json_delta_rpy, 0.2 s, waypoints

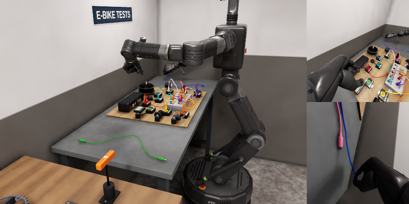R 591 -518 881, 63 -52 -58, 65 76 3, 2, tips 14 34 124, 16 56 126, 7 45 62, -10 43 56, -22 42 51. L 435 396 1114, -29 -50 -82, -86 51 0, 11, tips 15 -29 125, 15 -66 126, 6 -43 74, -10 -40 66, -22 -39 59. Base. Camera -112 1570 1421, 35 -87 -35, -93 -36 -2

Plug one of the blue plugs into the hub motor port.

{"right": {"position": {"x": -8.2, "y": 13.7, "z": 30.6}, "rotation": {"roll": 0.9, "pitch": 1.3, "yaw": -1.5}, "grip": 0.00, "thumb": {"thumb_x": 3.0, "thumb_y": 11.0, "thumb_z": -3.0}, "index": {"index_x": 0.6, "index_y": -10.7, "index_z": -3.9}, "middle": {"middle_x": 0.0, "middle_y": 0.0, "middle_z": -0.1}, "ring": {"ring_x": -0.2, "ring_y": 0.3, "ring_z": -0.1}, "little": {"little_x": 0.7, "little_y": -0.9, "little_z": 0.5}}, "left": {"position": {"x": 0.2, "y": 0.1, "z": -0.1}, "thumb": {"thumb_x": -0.1, "thumb_y": 0.8, "thumb_z": 0.0}, "index": {"index_x": -0.1, "index_y": 0.4, "index_z": -0.1}, "middle": {"middle_x": 0.0, "middle_y": 0.1, "middle_z": 0.0}, "ring": {"ring_x": 0.0, "ring_y": 0.0, "ring_z": 0.1}, "little": {"little_x": 0.2, "little_y": 0.0, "little_z": 0.0}}, "base": {"forward": -0.1, "left": 0.1, "turn_left": 0.0}}
